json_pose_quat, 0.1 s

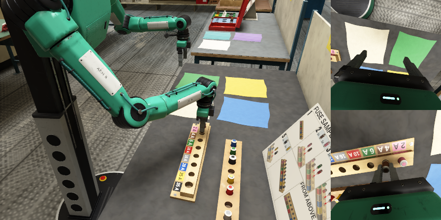R 544 31 867, 0 0 -100, 15 99 0, 20. L 428 459 1022, 1 0 -100, 16 99 0, 110. Base. Camera 501 -901 1555, -11 84 -54, 99 12 -3
{"right": {"position": [0.544, 0.031, 0.867], "rotation": [0.001, -0.077, -0.997, -0.002], "gripper": 0.020}, "left": {"position": [0.428, 0.459, 1.022], "rotation": [0.003, 0.080, 0.997, 0.000], "gripper": 0.110}, "base": [0.000, 0.000, 0.000]}

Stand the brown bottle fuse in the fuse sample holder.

{"right": {"position": [0.544, 0.031, 0.861], "rotation": [0.001, -0.076, -0.997, -0.002], "gripper": 0.016}, "left": {"position": [0.428, 0.458, 1.022]}}
